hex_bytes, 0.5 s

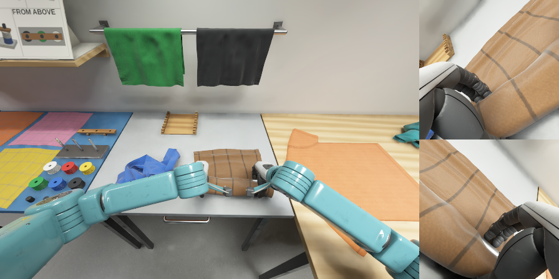R 168 512 288, 0 100 -2, 1 2 100, 59, tips 15 10 125, 21 84 126, 4 84 126. L -25 512 290, 0 100 -2, -1 -2 -100, 59, tips 15 -10 125, 21 -84 125, 4 -84 126. Base. Head 0 45. Camera 1290, 0 71 71, 100 0 0

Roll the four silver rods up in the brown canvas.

8017C87FE8008008003F67FF7C38008018308007FF8308008018377FE81E8008003EB7FF83F8018017D08007FF7D0800800800800800800
